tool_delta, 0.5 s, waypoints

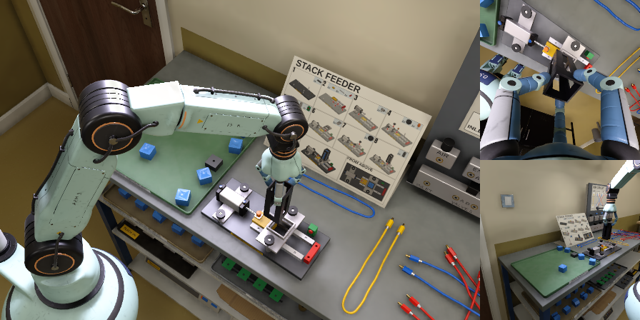R 89 978 653, 0 100 1, 81 1 -59, 45, tips 0 -25 145, 29 16 146, -29 16 147. Base. Camera 2104, 0 80 60, 100 1 0

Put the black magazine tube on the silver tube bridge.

R497520523499500502485t500507497i476494491m524493491
